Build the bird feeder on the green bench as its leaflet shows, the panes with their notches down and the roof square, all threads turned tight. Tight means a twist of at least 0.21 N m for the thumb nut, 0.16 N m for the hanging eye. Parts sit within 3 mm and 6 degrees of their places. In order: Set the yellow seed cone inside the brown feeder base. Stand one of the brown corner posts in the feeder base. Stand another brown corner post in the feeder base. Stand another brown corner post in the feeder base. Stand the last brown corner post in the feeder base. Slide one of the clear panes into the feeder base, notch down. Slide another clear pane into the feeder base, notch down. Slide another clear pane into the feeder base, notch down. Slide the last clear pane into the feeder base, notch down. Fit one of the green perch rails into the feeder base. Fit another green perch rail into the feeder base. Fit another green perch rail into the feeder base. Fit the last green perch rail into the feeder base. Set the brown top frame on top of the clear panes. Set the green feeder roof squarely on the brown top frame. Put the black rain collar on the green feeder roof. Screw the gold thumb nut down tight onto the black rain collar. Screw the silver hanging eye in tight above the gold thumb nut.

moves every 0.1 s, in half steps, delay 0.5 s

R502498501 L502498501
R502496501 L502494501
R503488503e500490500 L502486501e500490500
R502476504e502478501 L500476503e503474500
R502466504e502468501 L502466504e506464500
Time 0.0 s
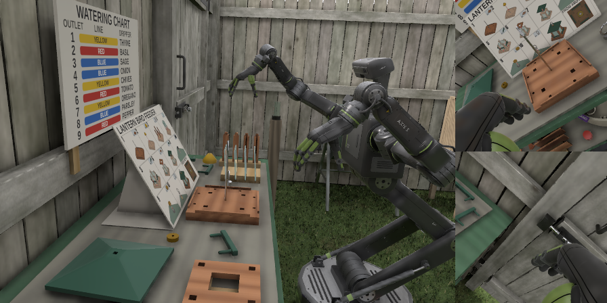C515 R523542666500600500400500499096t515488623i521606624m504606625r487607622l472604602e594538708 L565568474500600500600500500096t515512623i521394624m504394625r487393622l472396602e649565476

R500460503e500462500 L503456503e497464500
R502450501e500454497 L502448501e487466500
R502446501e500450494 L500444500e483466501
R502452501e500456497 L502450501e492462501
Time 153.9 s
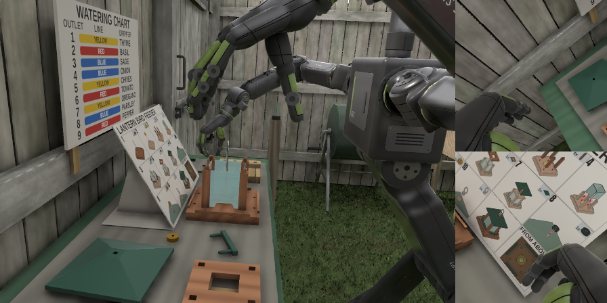C515 R492585556506600493403504475028t515526625i524568625m506569625r490541566l479539560e572508606 L508515355501600500600499491096t515512623i521394624m504394625r487393622l472396602e591512350

R494516532506522502500
R499508517503512503500
hold
R504498501500502500500
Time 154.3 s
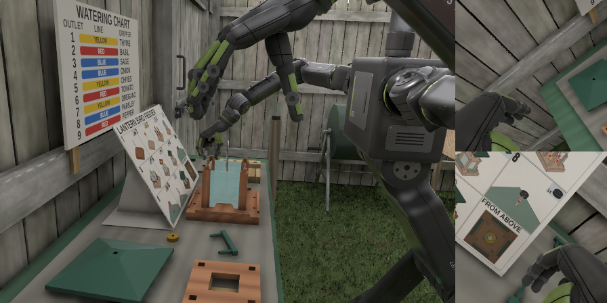C515 R490591568502600497400502502028t515526625i524568625m506569625r490541566l479539560e573510607 L508515355501600500600499491096t515512623i521394624m504394625r487393622l472396602e592511350

hold
hold
hold
hold
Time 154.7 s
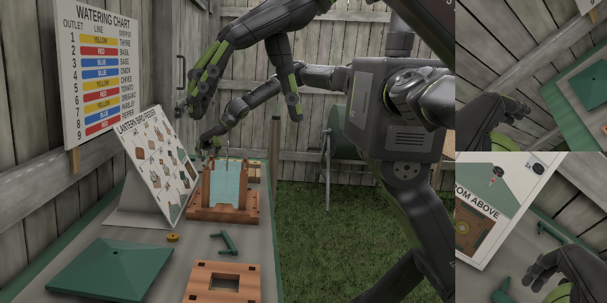C515 R488594574500600500401500516028t515526625i524568625m506569625r490541566l479539560e572513607 L508515355501600500600499491096t515512623i521394624m504394625r487393622l472396602e592511350

R500516503
R500532503
R500536503
R500532503
R502530501502498501500e490510494
R503524500e490508494
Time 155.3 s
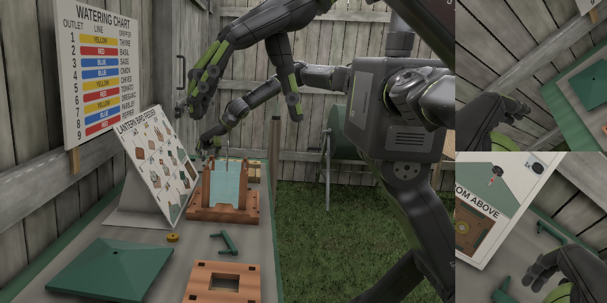C515 R488595574500600500401500517028t515526625i524568625m506569625r490541566l479539560e572514607 L508515355501600500600499491096t515512623i521394624m504394625r487393622l472396602e592511350

R503514500
hold
hold
Rt500506500i500496500m500495500
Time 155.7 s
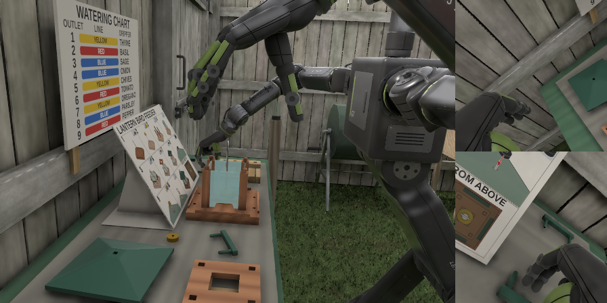C515 R488602574501600500401501517028t515526625i524568625m506569625r490541566l479539560e570517606 L508515355501600500600499491096t515512623i521394624m504394625r487393622l472396602e592511350

hold
Rt500507500i500496500m500495500
Rt500506500i500496500m500495500
Rt500506499i500496500m500495500
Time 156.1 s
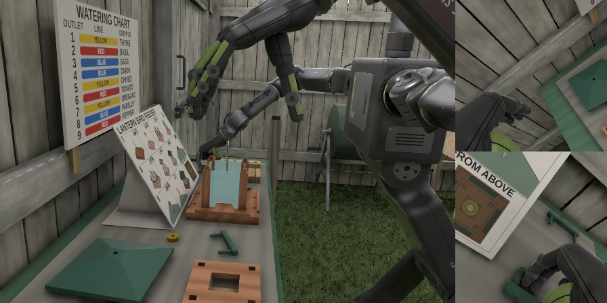C515 R488605574500600501401500516028t515526625i524568625m506569625r490541566l479539560e569518605 L508515355501600500600499491096t515512623i521394624m504394625r487393622l472396602e591512350

Rt500506499i500496500m500495500
Rt500502500i500495500m501500500
Ri500499500m500499500
Rt501508497i499497499m500496498r500500499l500500499
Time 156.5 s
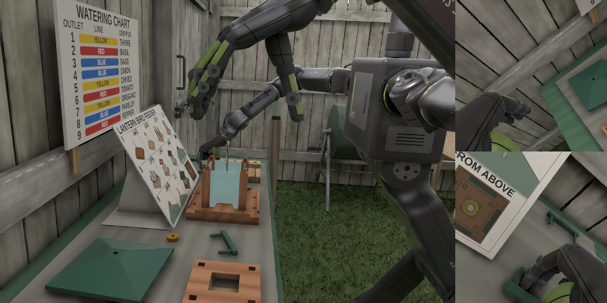C515 R488605574500600501401500516016t515532625i524563625m506562625r490541566l479539560e569518605 L508515355501600500600499491096t515512623i521394624m504394625r487393622l472396602e591512350

Rt502516494i499494497m499492496r500500497l500500497
Rt502521492i498491496m499490495
Rr500500497l501500497
Rt502519493r500500497
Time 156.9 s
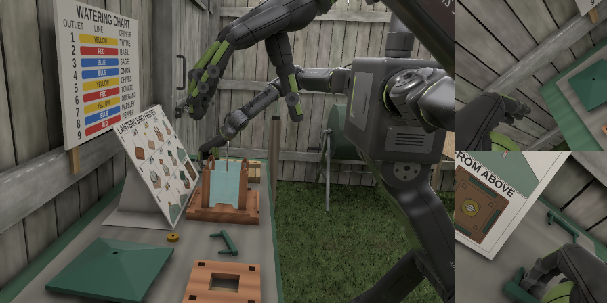C515 R488605574500600501401500516012t515533625i524560626m507560626r490541566l479539560e569518605 L508515355501600500600499491096t515512623i521394624m504394625r487393622l472396602e591512350

Rl501501498
Ri499491497r500500497l500500498
hold
Rm500491496r500501497l500500498
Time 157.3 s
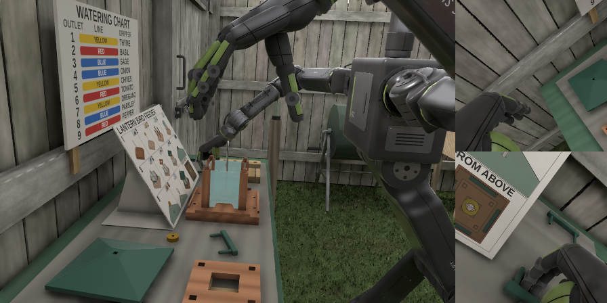C515 R488605574500600501401500516009t515535624i523560625m506559625r490541563l479539557e569518605 L508515355501600500600499491096t515512623i521394624m504394625r487393622l472396602e591512350

hold
hold
Rr500501498l500501499
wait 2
R500498503r499501499l500501499
hold
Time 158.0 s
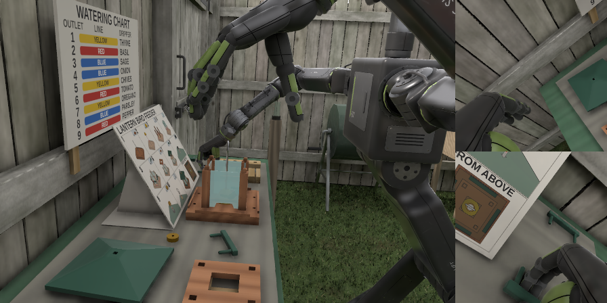C515 R488605574500600501401500516009t515536624i523560625m506559625r490542557l479540552e569518605 L508515355501600500600499491096t515512623i521394624m504394625r487393622l472396602e591512350

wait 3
Li501500500r500508501l500501501
Li502500500m501500500r500538496l502520507
Lm502500500r502562471l505552498
Li502500500r502551451l507561471
Lr503524453l505539452
Ll502512465
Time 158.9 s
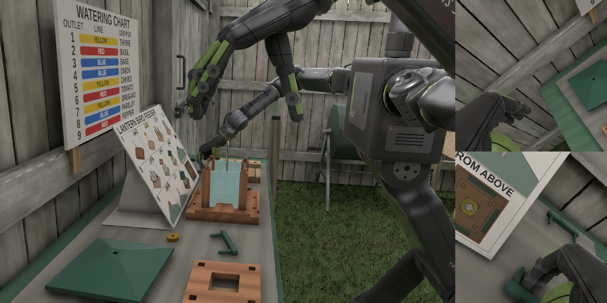C515 R488605574500600501401500516009t515536624i523560625m506559625r490543556l478542551e569518605 L508515355501600500600499491096t515512623i521394624m504394625r487393622l472396602e591512350

Ll500499484
Lr500500498
R502486501 L500502513503496497500t500489501i500515501m500512500r500499499l500499497e486510501
R502460501 L493508530504486493500t500488501e456530505
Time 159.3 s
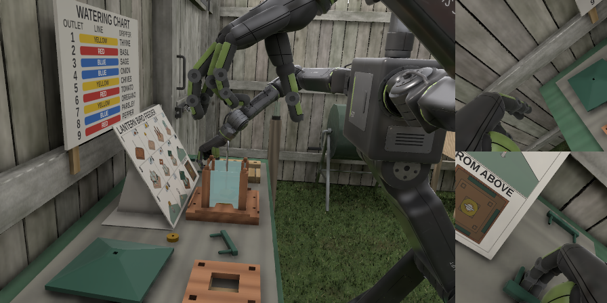C515 R488605574500600501401500516009t515536624i523560625m506559625r490543556l478542551e569518605 L508515355501600500600499491096t515512623i524395624m506394625r490459582l478459587e591512350

R500432500497502500500 L484512547507478488500t500487501i500512500m500512500r500500499e436538511
R502412501496504499500 L480516559510472485500t500488500i500511500m500512500e424534520
R502398501497506497500 L480516564510468485500t500488500i500512500m500512500e434522520
R500392503497506497500 L480516567508468484500t500489500i500511500m500512500e445510519
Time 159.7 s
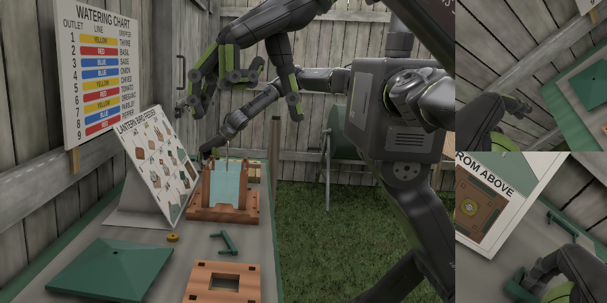C515 R488605574500600501401500516009t515536624i523560625m506559625r490543556l478542551e569518605 L508515355501600500600499491096t515512623i524395624m506394625r490460567l479461561e591512350

R502388501495506496500 L480516567510468482500t500489500i500512500m500512500e451498519
R503390503495506496500 L480516564511468483500t500490500i500505500m500512500e453490518
R500392500494506498500 L479516563511468483500t500490500i500506500m500505500e459490518
R503394497495508496500 L479518563511468483500t500497500m500505500e456490521
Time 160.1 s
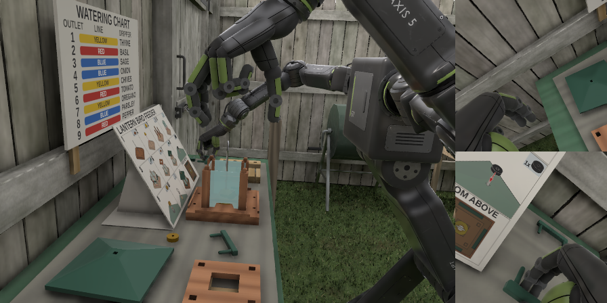C515 R488592574500600499402500518009t515536624i523560625m506559625r490543556l478542551e572512607 L505518364508599506599491506070t515496625i524413626m506410625r490460566l478461560e579519352

R499396483492512494500 L479518563511468483500t500497500e458488522
R498410459486518491500e488476490 L479518563511468483500t500497499i500503499m500503499e459486523
R496434436482522490500t501519493e465466470 L479518563511468483500t500491498i499505499m500504499r500500498l501500498e462482523
R497460422482526487500e474474478 L480518564511466483500t500499500i500499500m501500500r499500500l501500500e464482525
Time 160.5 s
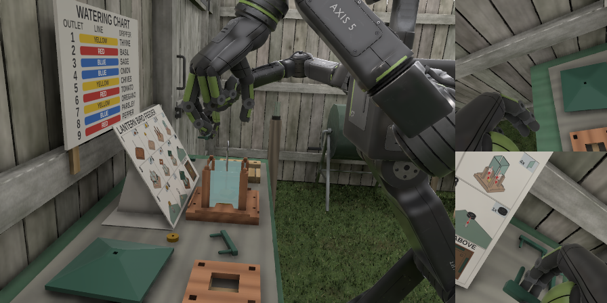C515 R488566574502600496403503523009t515536624i523560625m506559625r490543556l478542551e577502608 L500523381519597518592476531038t515481625i524427626m506428625r490460566l478461560e566518357

R497478414482528487500e451470459 L483516561510466485500r500500501e465480526
R496494411480528486500e449474455 L481518563510468485500l500500501e467480527
R496498411479528488500e452482455 L481518563511468483500m500499500e464480527
R498498409479528488500e453488456 L480516564511468483500e467478530
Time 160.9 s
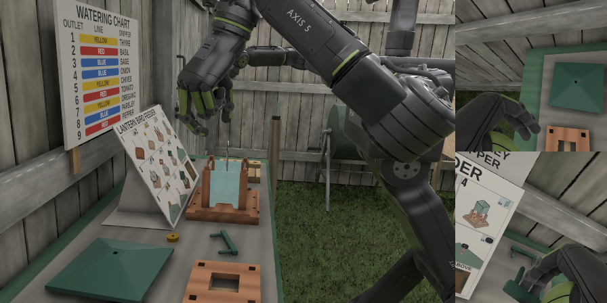C515 R488546568506599486406510533009t515536624i523560625m506559625r490543556l478542551e574495605 L495527395525592531578462550029t515476624i524432625m506431625r490460566l478461559e558515362

R498498412479528488500e455490454 L480516564512468486500e469478531
R499500411479528488500e456494453 L483518564510468485500e470478532
R498500412479528488500e459496453 L485516555510472485500e474478531
R499500411479528488500e460498451 L488510545509476489500e479480525
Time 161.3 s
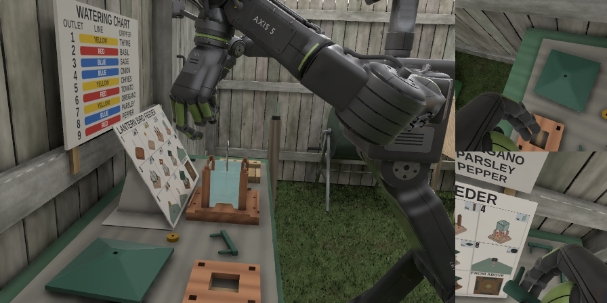C515 R486542551510596473415522547009t515536624i523560625m506559625r490543556l478542551e566490598 L491530408527587542561451562029t515475624i524431625m507431625r490460566l479461559e552512367

R498500412479528488500e463500451 L493504528505484494500e487488515
R499500411479528488500 L500500513e492494509
R499498411479528490500
R499498411479528490500
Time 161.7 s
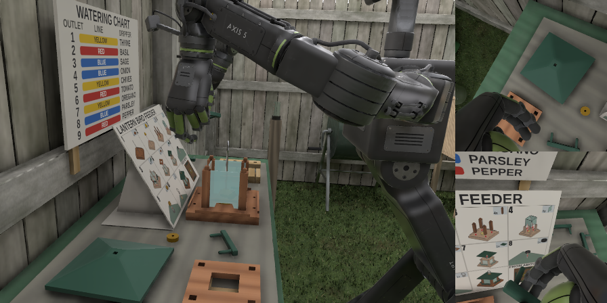C515 R485542528511588454431540561009t515536624i523560625m506559625r490543556l478542551e554487586 L486535424525579557535438570030t515475624i524430625m507431625r490460566l479461560e544506375

R501500412479528488500
R499500411479528488500
R499500411479530488500e475504440
R501500412479530488500
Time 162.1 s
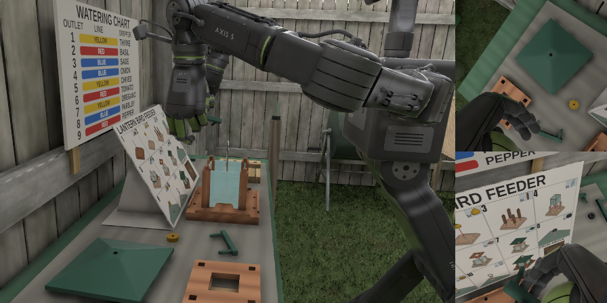C515 R484542510508580441447553566009t515536624i523560625m506559625r490543556l478542551e548487578 L484536429522576561525435571030t515475624i524430625m507431625r490460566l479461560e543504376

R501498412478528489500
R502498410478528489500
R501500412479528488500
R501500412479528488500
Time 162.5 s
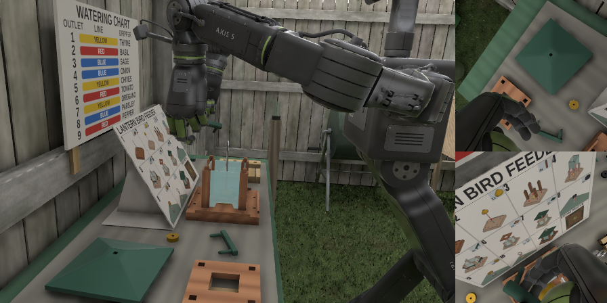C515 R483542487499569428469569566009t515536624i523560625m506559625r490543556l478542551e540489563 L484536429522576561526435571030t515475624i524430625m507431625r490460566l479461560e543504376

R501500412479528488500e490510434
R502498410478528489500e491512433
R503498422482524490500e492526441
R503500440485520493500e490536453
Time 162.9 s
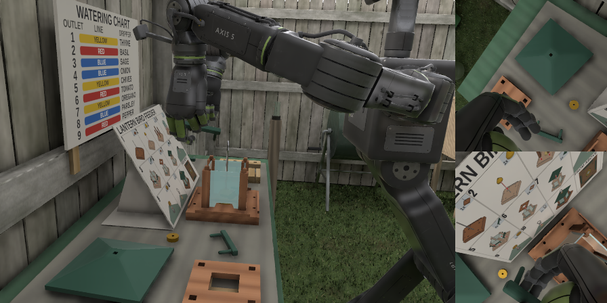C515 R482542466487557419490580559009t515536624i523560625m506559625r490543556l478542551e536491550 L484536429522576561526435571030t515475624i524430625m507431625r490460566l479461560e543504376

R502498463491514495500e496528471
hold
R503498500497500500500
hold
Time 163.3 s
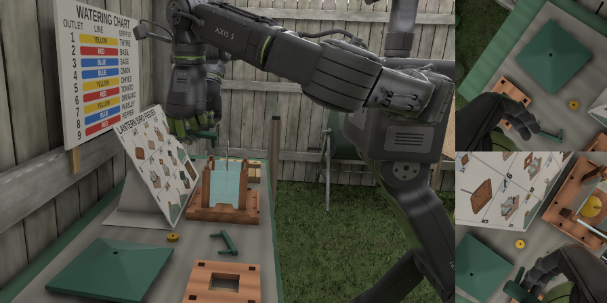C515 R481542446474546415509588546009t515536624i523560625m506559625r490543556l478542551e534495537 L484536429522576561526435571030t515475624i524430625m507431625r490460566l479461560e543504376

R503498503
hold
hold
R505496504 L504496501
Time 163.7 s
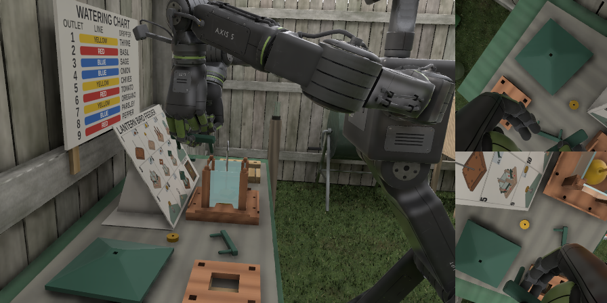C515 R481542439469543415515590540009t515536624i523560625m506559625r490543556l478542551e533498533 L484536429522576561526435571030t515475624i524430625m507431625r490460566l479461560e543504377

hold
L505496504
hold
hold
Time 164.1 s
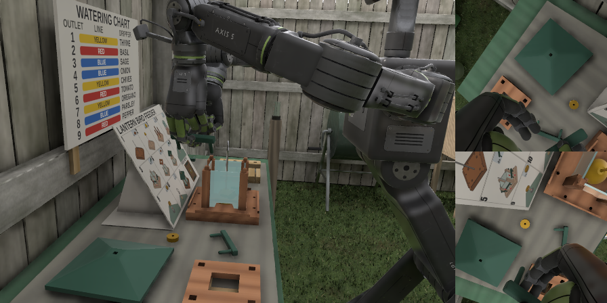C515 R481542439469542415515591540009t515536624i523560625m506559625r490543556l478542551e533498533 L484536429522576561526435571030t515475624i524430625m507431625r490460566l479461560e543504376

L511512517498502499500
L520526532496504499500
L519530534496502499500
L514524524
